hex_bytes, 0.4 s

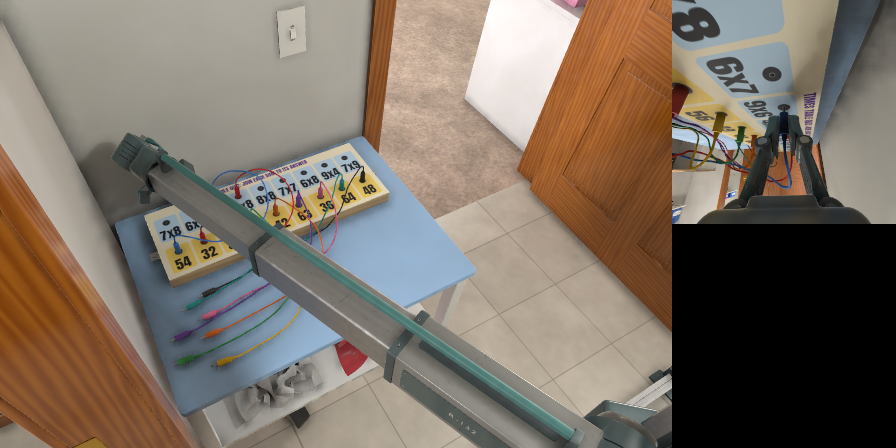R -302 956 856, 54 82 20, -35 0 94, 11. Base. Camera 1030, 2 78 63, 100 -2 0

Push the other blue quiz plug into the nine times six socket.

87F8098BD7F97F9802FFF800800800
